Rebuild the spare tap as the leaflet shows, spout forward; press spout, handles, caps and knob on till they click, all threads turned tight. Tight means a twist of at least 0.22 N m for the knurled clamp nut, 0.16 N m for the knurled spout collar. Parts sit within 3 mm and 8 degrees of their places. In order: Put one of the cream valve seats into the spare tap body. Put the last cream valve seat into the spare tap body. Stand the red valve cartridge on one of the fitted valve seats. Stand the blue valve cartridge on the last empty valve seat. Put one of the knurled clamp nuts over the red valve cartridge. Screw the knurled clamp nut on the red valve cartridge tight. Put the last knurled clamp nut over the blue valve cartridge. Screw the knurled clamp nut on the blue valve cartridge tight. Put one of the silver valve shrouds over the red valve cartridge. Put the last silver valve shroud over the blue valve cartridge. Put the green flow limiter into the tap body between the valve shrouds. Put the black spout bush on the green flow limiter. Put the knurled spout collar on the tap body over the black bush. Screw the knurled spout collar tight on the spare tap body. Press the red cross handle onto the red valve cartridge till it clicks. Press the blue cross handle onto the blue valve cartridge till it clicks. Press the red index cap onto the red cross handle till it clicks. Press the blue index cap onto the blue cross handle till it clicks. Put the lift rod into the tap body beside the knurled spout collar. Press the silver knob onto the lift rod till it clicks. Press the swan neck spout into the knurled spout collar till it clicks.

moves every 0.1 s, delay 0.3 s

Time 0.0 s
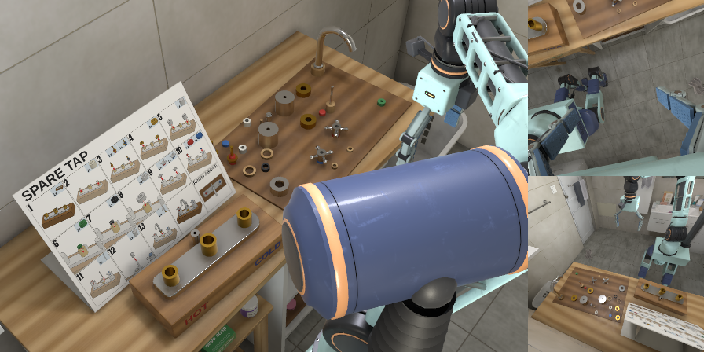C550 R571703438500600500569500572138e574634350

hold
R500498500
R500493500e500493500
R500486500e500484500
R500480500e500479500
R500475500e499478500
R500474500e499479500
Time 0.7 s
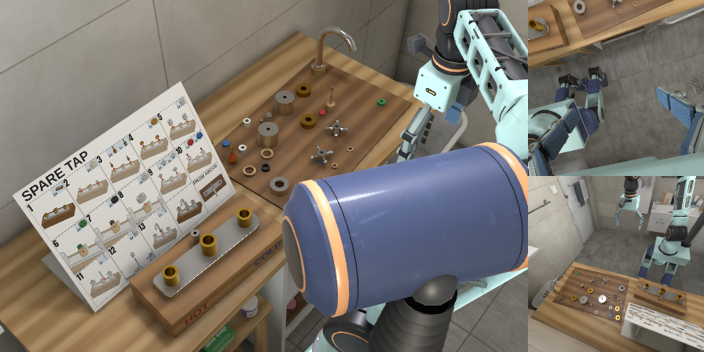C550 R571701438500600500569500572138e574633350

R500477500e500480500
R500480500e500480500
R500481500e500480500
R500480500e500480500
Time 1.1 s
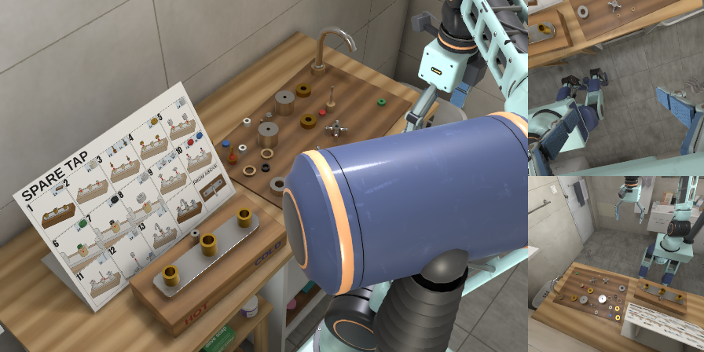C550 R571690438500600500569500572138e574624350

R500480500e500480500
R500480500e500480500
R500481500e500480500
R500483500e501480500
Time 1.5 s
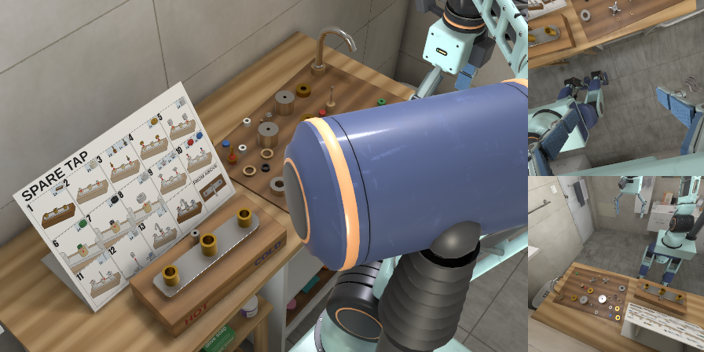C550 R571681438500600500569500572138e574615350

R500488500e501482500
Re501490500
hold
hold
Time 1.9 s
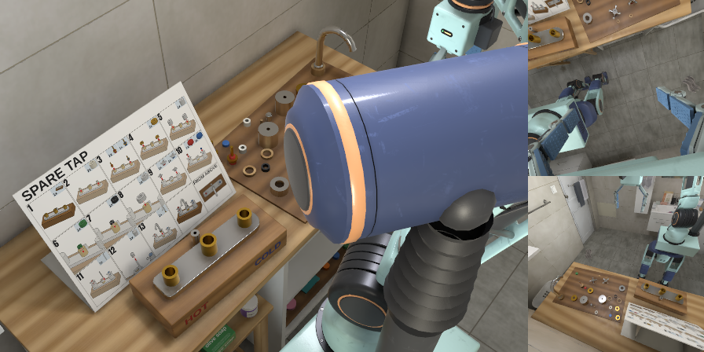C550 R571673438500600500569500572138e574606350

hold
hold
hold
B500498500
B501496501
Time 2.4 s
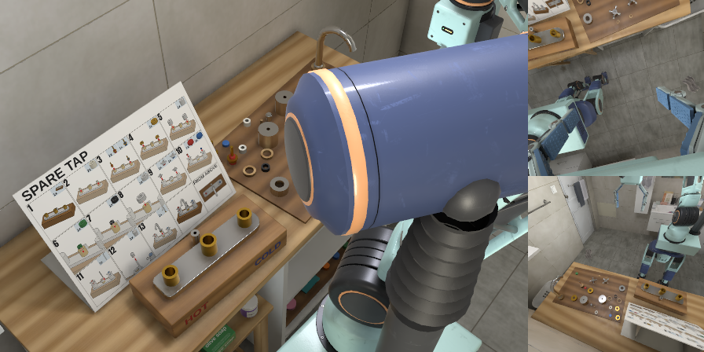C550 R571672438500600500569500572138e574604350

B501493501
B501489501
B502486502
B502483503
B502481503
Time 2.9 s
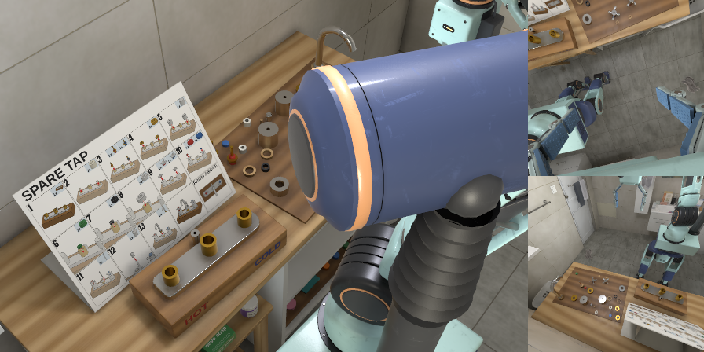C550 R572672439500600500569500572138e575604351

B503478503
B503476504
B504473504
B504471504
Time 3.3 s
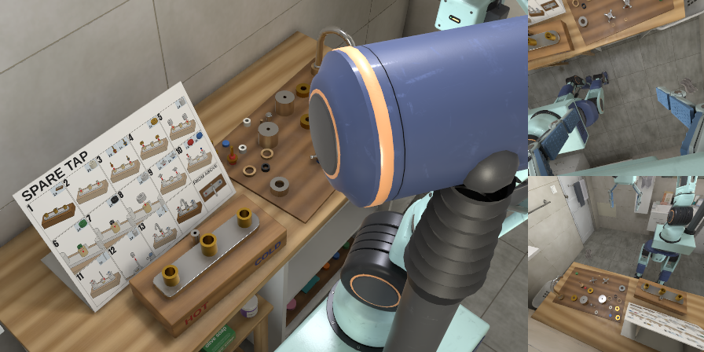C550 R575672445500600500568500573138e580604357

B504469504
B504467505
B504466505
B505464506
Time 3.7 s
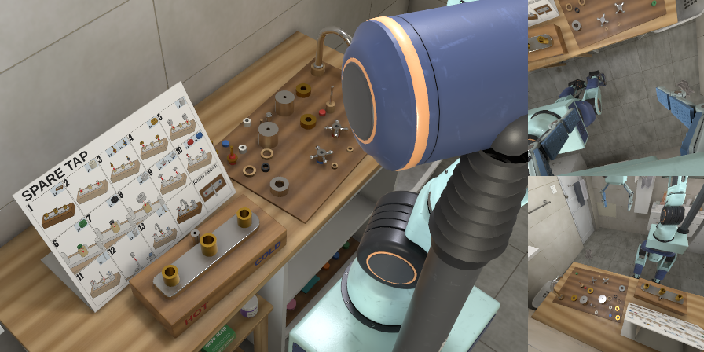C550 R581672455500600500568500574138e587604367

B505463506
B505462505
B505462505
B505462506
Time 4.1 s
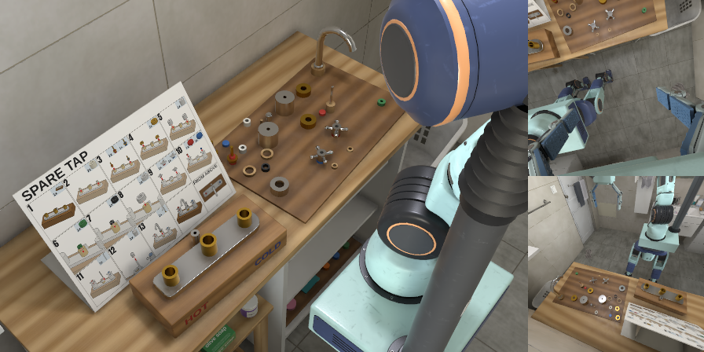C550 R588672466500600500567500575138e596604380

B505461506
B505461506
B505462506
B505463505
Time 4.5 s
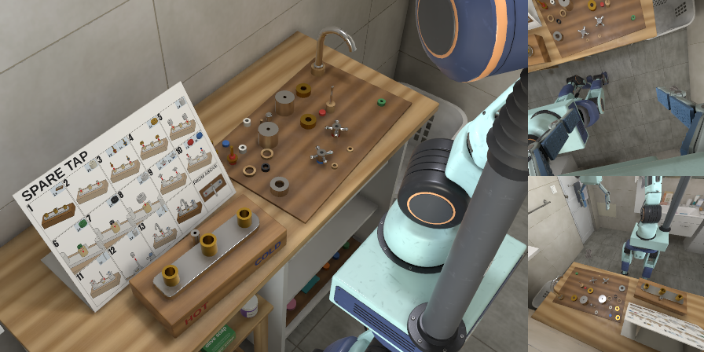C550 R597672483500600500565500576138e605604395

B505463505
B505464505
B504466505
B504468505
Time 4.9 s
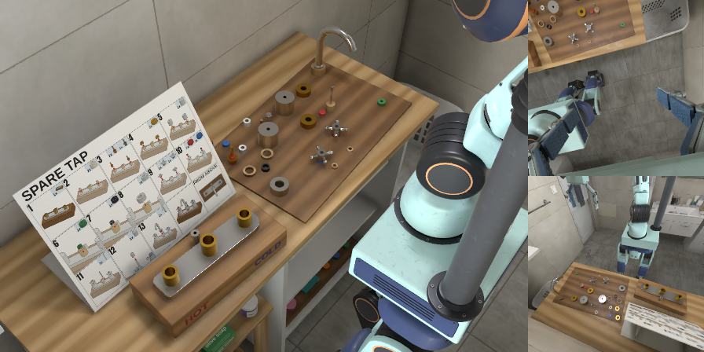C550 R604672496500600500564500577138e615604410

B504469505
B504471504
B503473504
B503476504
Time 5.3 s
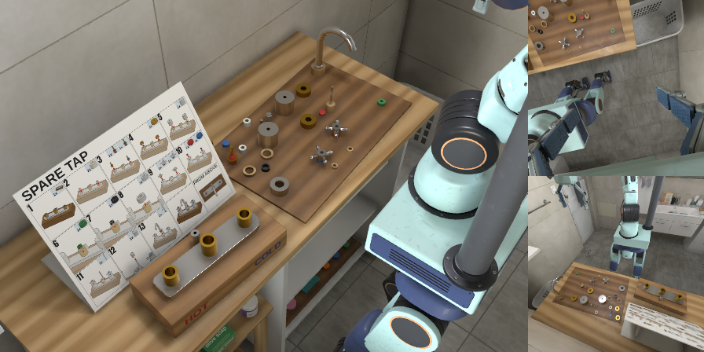C550 R612672511500600500563500578138e623604423

B503479503
B503481503
B502484502
B502486502
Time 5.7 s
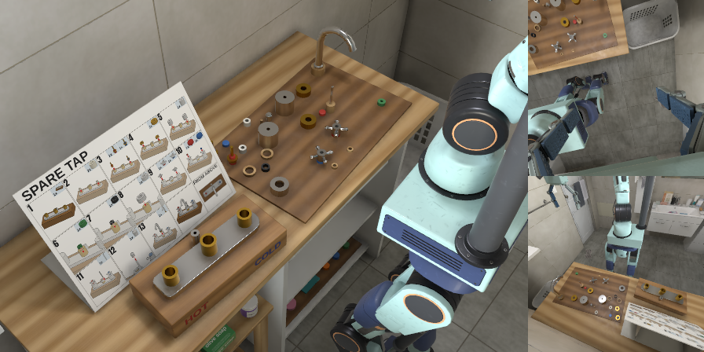C550 R617672521500600500561500579138e630604434

B501489502
B501493501
B500496500
hold
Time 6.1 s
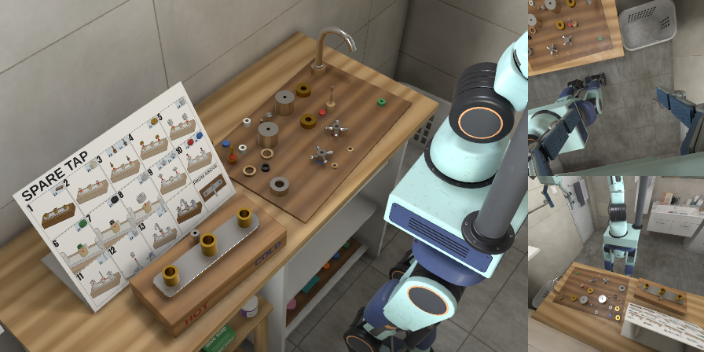C550 R620672528500600500561500579138e633604441

hold
hold
R489507500500500500460
R478515501500500500460
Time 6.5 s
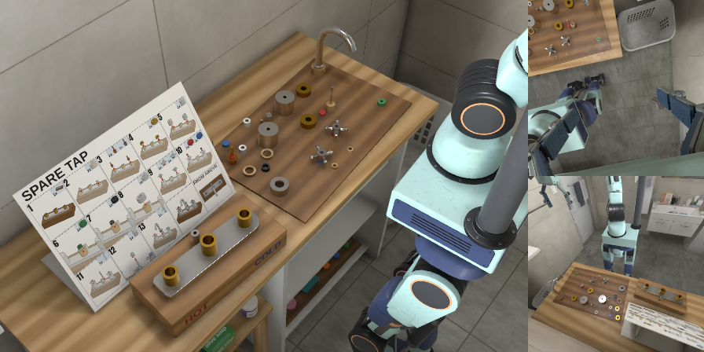C550 R621672530500600500561500579138e635604443

R466521502500500500460
R459526501501501500460
R456529501501501501460
R455529501501501502460
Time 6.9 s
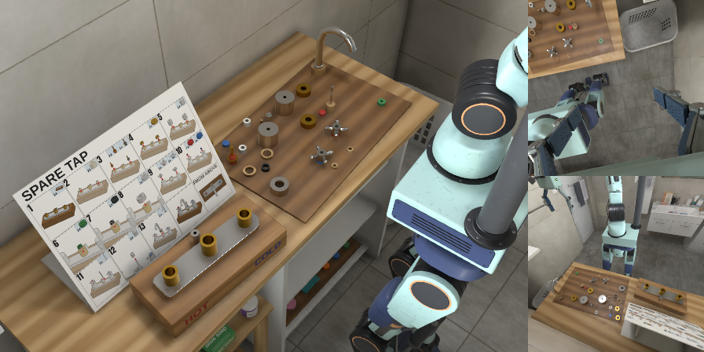C550 R617676530500600500561500579131e633603443

R455529501501501502460
R455529501501501502460
R455528501502501502473
R454529501502501502500e467494514
